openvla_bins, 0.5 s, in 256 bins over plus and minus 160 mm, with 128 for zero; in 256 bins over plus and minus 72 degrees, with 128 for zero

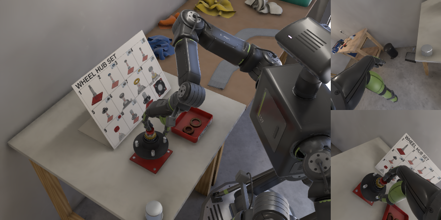R -28 65 1070, -1 68 73, -90 -32 29, 42, tips 15 18 125, 24 74 125, 6 75 125, -10 40 66, -22 39 59. L 96 334 739, 0 69 72, 99 -11 11, 96, tips 15 12 123, 21 -106 124, 4 -106 125, -13 -107 122, -28 -104 102. Base. Camera 989, 0 -69 -72

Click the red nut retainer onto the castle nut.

129 129 129 128 128 128 114 128 128 128 128 128 128 128 128 128 128 128 128 128 128 128 129 128 128 128 128 128 255 128 128 128 128 128 128 128 128 128 128 128 128 128 128 128 128 128 128
